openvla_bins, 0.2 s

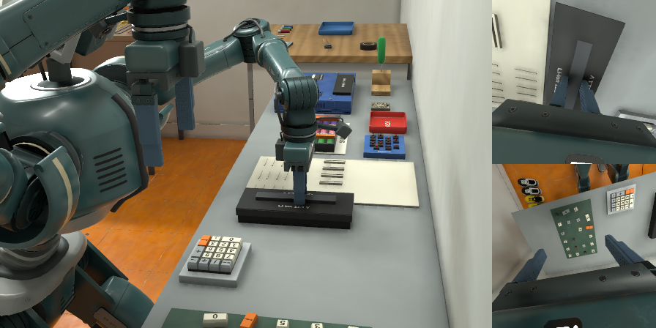R -90 -33 725, 4 92 39, 22 -39 89, 110. L 108 61 1198, 5 92 39, -20 39 -90, 23. Base. Camera 577, -4 -92 -39

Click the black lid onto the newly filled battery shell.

128 128 128 128 128 128 255 128 129 129 128 128 127 88 128 128 128
